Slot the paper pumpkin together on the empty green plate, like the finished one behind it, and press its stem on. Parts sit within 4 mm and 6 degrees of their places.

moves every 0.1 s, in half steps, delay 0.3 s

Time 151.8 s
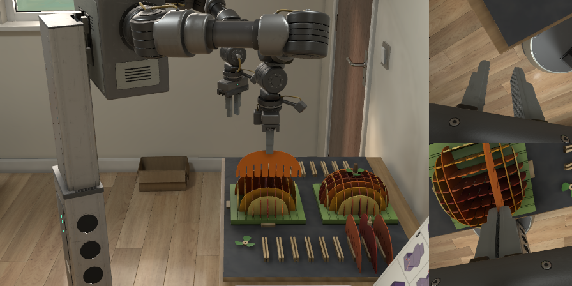C523 R533674631500600500496500400001e549578578 L511683734500600500431500428026e487587783

hold
hold
R500508502
R502518500
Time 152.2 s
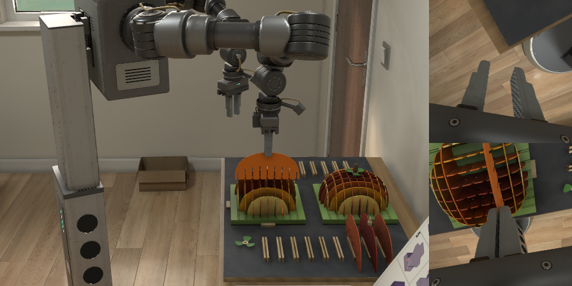C523 R533675632500600500498500400001e549580580 L511683734500600500431500428026e487587783

R502522498
R500524498
R500530500
R498538502
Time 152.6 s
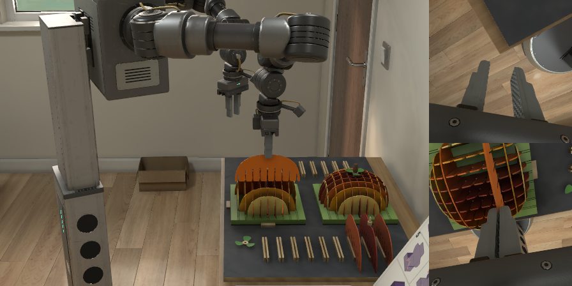C523 R533677632500600500498500400001e549581580 L511683734500600500431500428026e487587783

R498542500
R498544500
R500546500
R500544500
